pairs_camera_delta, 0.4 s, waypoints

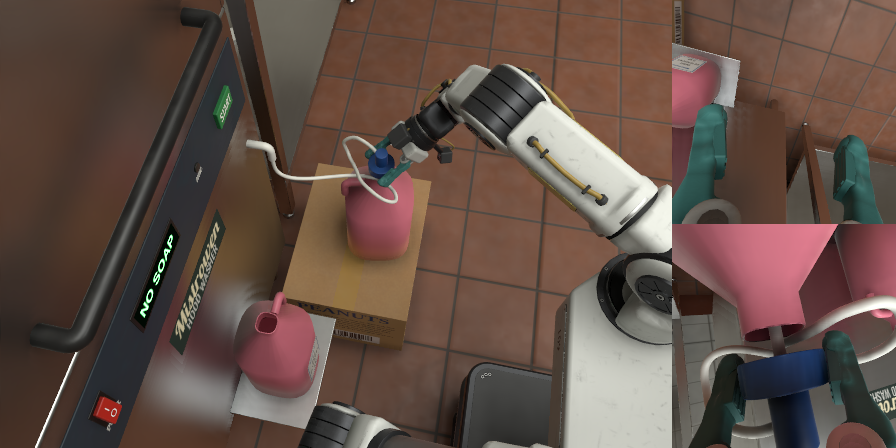R 82 -108 1160, -69 55 47, 34 82 -45, 51. L 9 297 736, 5 47 88, -22 86 -45, 72. Camera 1329, -4 -47 -88

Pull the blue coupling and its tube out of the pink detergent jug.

R: position x=+1 y=+0 z=+0 grip=-10 | L: rotation rx=+0.1 ry=+0.0 rz=+0.0
